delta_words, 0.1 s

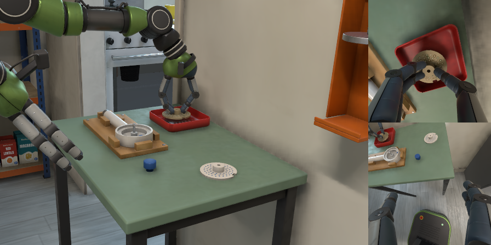R -203 265 663, 49 77 42, 53 13 -84, 126, tips 0 -75 146, 12 74 147, -12 74 147. L -6 361 1136, -3 100 0, 100 3 7, 15, tips 0 17 145, 12 -15 147, -12 -16 146. Base. Camera 1256, 1 33 94, 100 -3 0

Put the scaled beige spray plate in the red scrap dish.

R right 0 tipaway 0 L down 17 tipaway 1 close 15t500494498i500506498m500505499
